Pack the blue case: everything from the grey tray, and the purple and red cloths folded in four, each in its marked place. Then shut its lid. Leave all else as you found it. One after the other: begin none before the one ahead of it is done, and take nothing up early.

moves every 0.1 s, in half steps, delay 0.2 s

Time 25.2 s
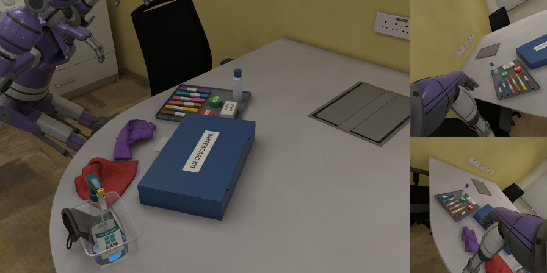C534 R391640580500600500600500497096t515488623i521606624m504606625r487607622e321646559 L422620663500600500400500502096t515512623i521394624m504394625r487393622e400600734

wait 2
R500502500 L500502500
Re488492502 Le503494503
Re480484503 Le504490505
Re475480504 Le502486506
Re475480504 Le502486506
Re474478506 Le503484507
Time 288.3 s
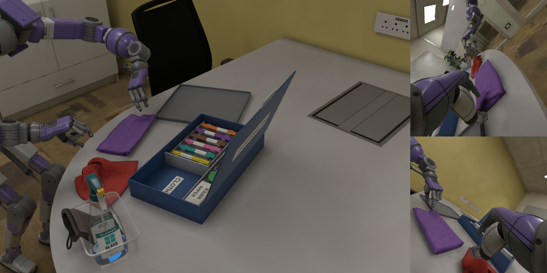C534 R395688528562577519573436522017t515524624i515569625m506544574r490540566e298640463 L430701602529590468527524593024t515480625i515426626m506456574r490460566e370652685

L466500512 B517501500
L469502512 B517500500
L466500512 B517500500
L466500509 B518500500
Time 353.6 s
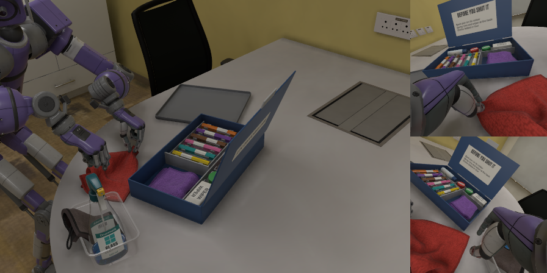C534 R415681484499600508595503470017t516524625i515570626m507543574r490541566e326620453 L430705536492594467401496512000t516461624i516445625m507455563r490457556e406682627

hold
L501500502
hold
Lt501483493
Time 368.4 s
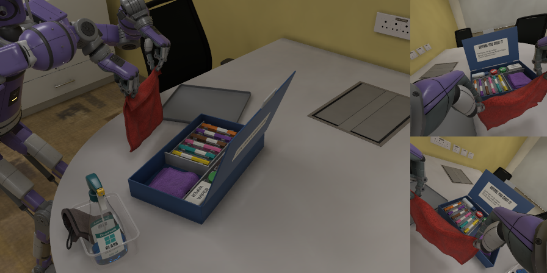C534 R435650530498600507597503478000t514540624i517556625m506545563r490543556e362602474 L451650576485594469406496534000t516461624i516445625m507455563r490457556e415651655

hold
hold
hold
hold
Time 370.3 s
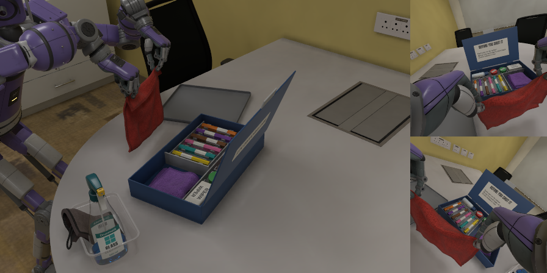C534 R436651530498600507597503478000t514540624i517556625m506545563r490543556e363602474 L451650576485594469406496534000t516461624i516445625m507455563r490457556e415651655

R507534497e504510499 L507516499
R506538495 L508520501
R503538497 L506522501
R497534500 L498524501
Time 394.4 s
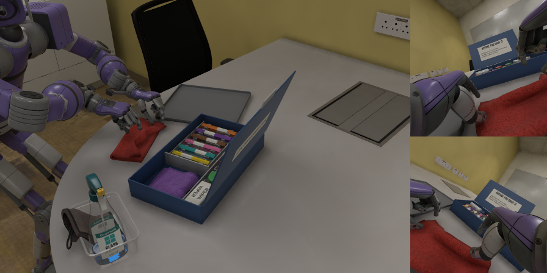C534 R429693549539592498590461479020t515522624i515571625m507543574r490540566e379636484 L445706583535582454417550525021t514478625i515428626m506457574r490460566e373677678

Re501492502
hold
Lt501504500
hold
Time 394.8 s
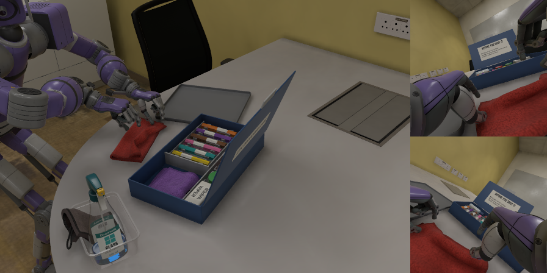C534 R429690549539592498590461479020t515522624i515571625m507543574r490540566e379633484 L445706583535582454417550525022t514479625i515428626m506457574r490460566e373677678

R500500497499496498500
R500500490497492497500
R499500483495484497500
R498500476495476497500t500499500i500501500
R496500473492472496500e459478456
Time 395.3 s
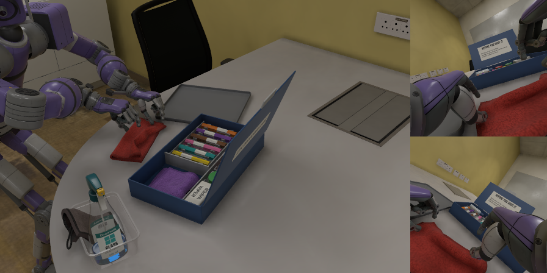C534 R429690548541591498590460484020t515522624i515571625m507543574r490540566e378633482 L445706583535582454417550525022t515479624i515428626m506457574r490460566e373677678

R496498473492472496500e457476455
R499498473492472493500e454480455
R497500471492472493500
R496500473492472496500
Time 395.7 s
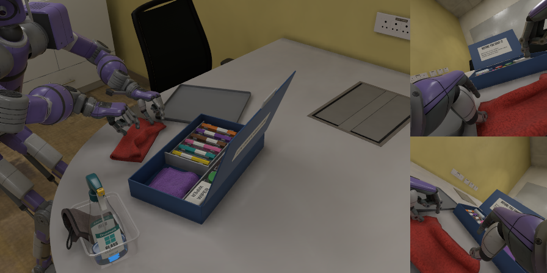C534 R428690543543590501590457504021t515522624i515572625m507543574r490540566e371629474 L445706583535582454417550525022t515479624i515428626m506457574r490460566e373677678

R496498473492472496500t500499500
R496500473493470495500
R499500473492472493500e444506465
R499502473494472492500e446514471
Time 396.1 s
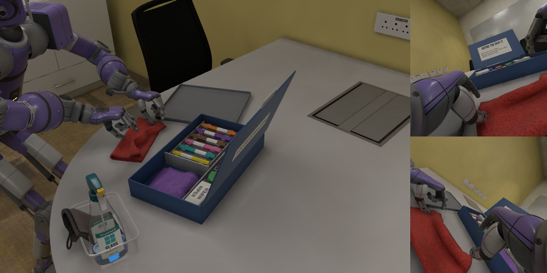C534 R428690537546589505585454525022t515521624i515572625m507543574r490540566e360626466 L445706583535582454417550525022t515479624i515428626m506457574r490460566e373677679

R500506477497472490500
R499510480500472487500
R502512483502474486500
R502514486503476485500
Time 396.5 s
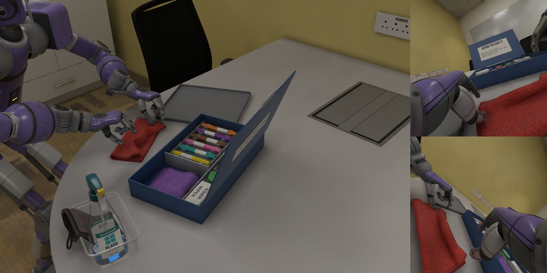C534 R428690532550586512575450544022t515521624i515572625m507543574r490540566e350628459 L445706583535582454417550525022t515479624i515428626m506457574r490460566e373677678

R502514486503474482500
R501514489503476485500
R501512489501480489500
R502508496502482490500
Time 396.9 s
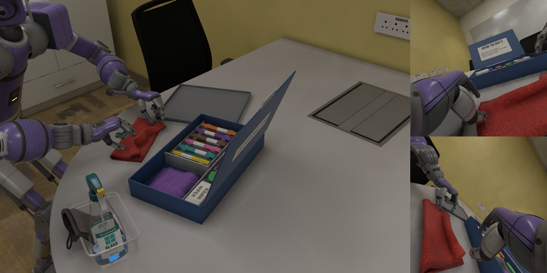C534 R428693530557579523559441555022t515521624i515572625m507543574r490540566e340638456 L445706583535582454417550525022t515479624i515428626m506457574r490460566e373677678

R502510493501484489500 Lt499503501
R502512490501486489500
R502510486501488492500
R502510486502486490500
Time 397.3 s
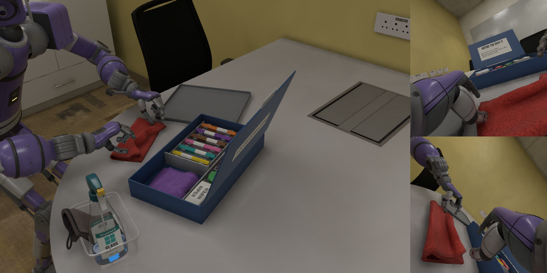C534 R428695528559575531548437562022t515521624i515572625m507543574r490540566e331654457 L445706583535582454417550525022t515479625i515428626m506457574r490460566e373677678

R504518489503482488500
R504530492506478485500 Lt499503500
R503534497508482488500e498568548
R501538502509486492500e501554543
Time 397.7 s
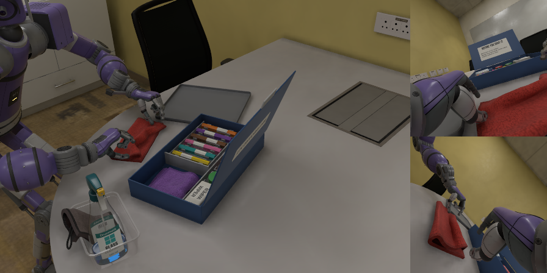C534 R429698526560570539535433566022t515521624i515572625m507543574r490540566e325671464 L445706583535582454417550525022t515479625i515428626m506457574r490460566e373677678

R501526504506494495500e503530526
R501510502503498497500
Lt499503500
hold
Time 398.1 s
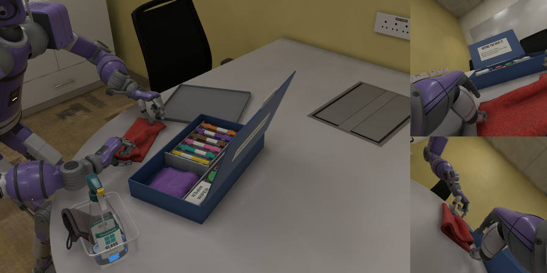C534 R429704527560564548526428564022t515521624i515572625m507543574r490540566e325682472 L445706583535582454417550525022t515479625i515428626m506457574r490460566e373677678

R501500502t500501500
R505502506498496501500t500504500i500498500
R509502511498492501500t500501500i499500500
R512502518500490500500t500504500i500497500
R513502523500488500500t500498500i500501500
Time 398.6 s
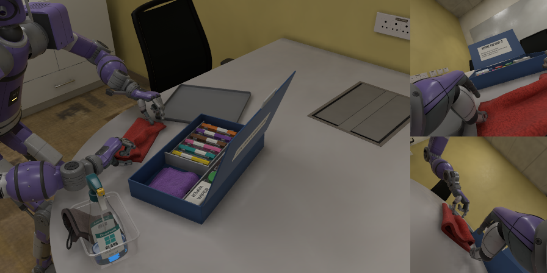C534 R429704527559564548525428565021t515522624i515572625m507543574r490540566e326682472 L445706583535582454417550525022t515479624i515428626m506457574r490460566e373677678

R513502523500488500500
R513500523500488500500i500501500
R509500521500492500500t500499500
R506500521500494500500
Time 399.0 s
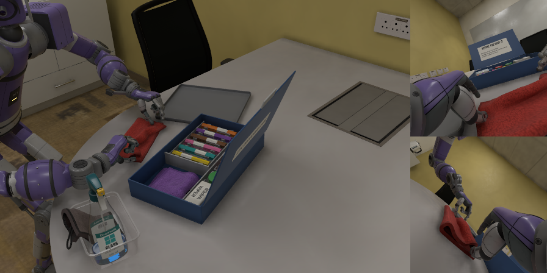C534 R432705532555564553520428566020t515522624i515572625m507543574r490540566e332683474 L445706583535582454417550525022t515479624i515428626m506457574r490460566e373677678

R503502513
R502500506
hold
hold
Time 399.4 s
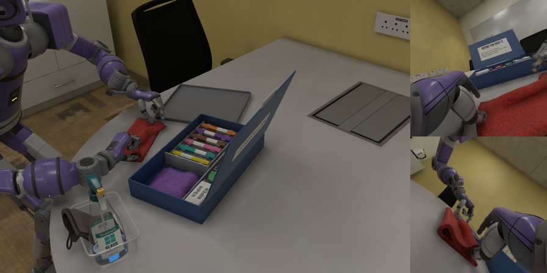C534 R433705536553564556517428567021t515521624i515572625m507543574r490540566e335683476 L445706583535582454417550525022t515479624i515428626m506457574r490460566e373677678

R500500497t500502500i499499500
R500502497i500499500
R499504496t501508499i501494499m500500499r500500499
R499504496t500504500i500496500m500500501r500500501
R499504496t500504500
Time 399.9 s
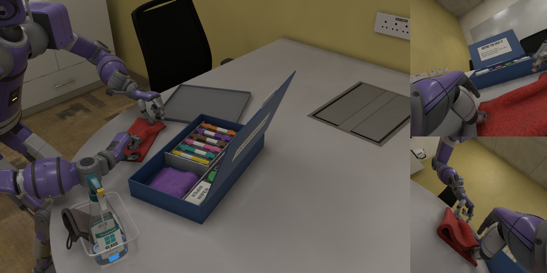C534 R433705535553564556517428567020t515523624i515571625m507543574r490540566e335683476 L445706583535582454417550525022t515479624i515428626m506457574r490460566e373677678

R499504496t499504501i499496501r500500501
R499504496t500503500i500494500
R499504493t500505500i500494500
R499504496t500504500i501495500
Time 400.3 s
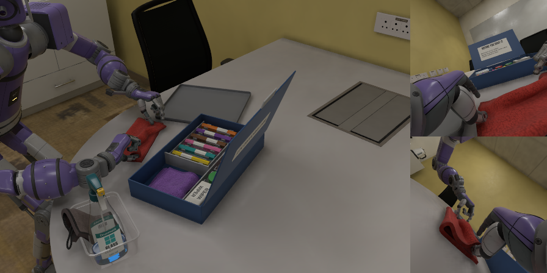C534 R433706535553564556517428567012t515528624i515567625m507543574r490540567e335683476 L445706583535582454417550525022t515479624i515428626m506457574r490460566e373677678

R500504497t500504500i501496500
Rt500504500i501495500
Rt500501500i500499500
R500500500t501507498i501493498m500500498r500500498
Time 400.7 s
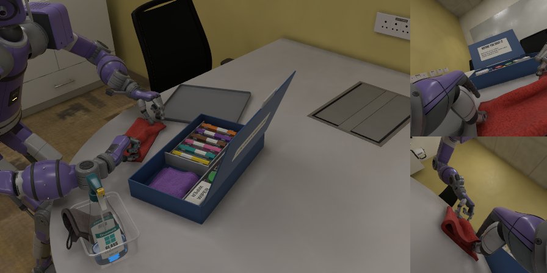C534 R433706534553564556517428567004t515533624i516560625m507543575r490540567e335684476 L445706583535582454417550525022t515479624i515428626m506457574r490460566e373677678

Rt501514495i502487495m500500497r500500497 Lt500503500
Rt502517494i503484494m500500497r500500497
Rt501514495m500500497r500500497
Ri502487495m500500497r500500497
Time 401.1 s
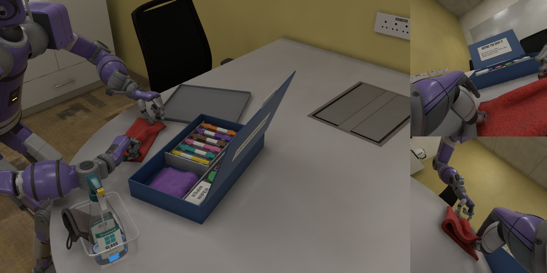C534 R433706533553564556517428567000t516538623i517555624m507543573r490540565e335684476 L445706583535582454417550525022t515479624i515428626m506457574r490460566e373677678

Rm500500497r500500497
Rm500500497r500500497
Rm500500497r500500497 Lt499503501
Rt501514495m500500497
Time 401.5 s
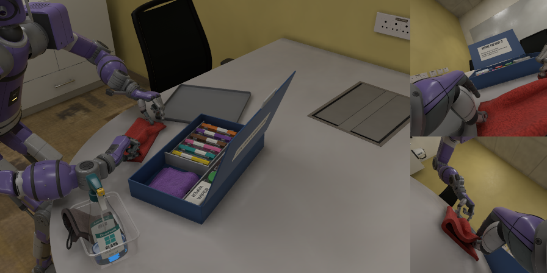C534 R433706533553564556517428567000t516538623i518554624m507543569r490540561e335684476 L445706583535582454417550525022t515479624i515428626m506457574r490460566e373677678

Rm500500497r500501498
R498496501500504500500i502486495m500500497r500501498
R497492500500508500500m500501498
R495484497503512500500m500501498r500501499
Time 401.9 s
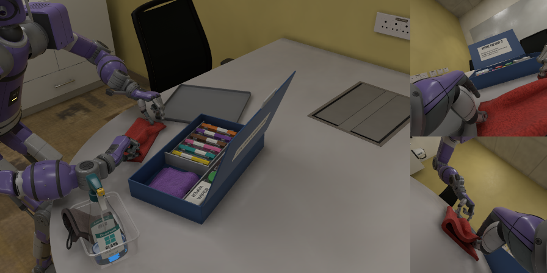C534 R433706533553564556517428567000t516539623i517554624m507543566r490540558e335684476 L445706583535582454417550525022t515479625i515428626m506457574r490460566e373677678

R493478495504516499500t500516494i501486494m500501499
R492476496504520499500r500502499
R490476498503520497500
R490474500503516497500
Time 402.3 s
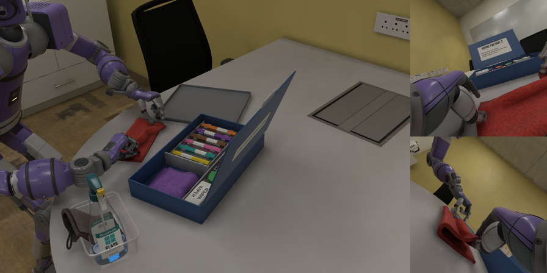C534 R432703533557564552522427565000t517538624i518553625m507544563r490542556e331683474 L445706583535582454417550525022t515479625i515428626m506457574r490460566e373677678

R491476502502510499500
R493482503500508500500
R494488502
R497494503500502500500
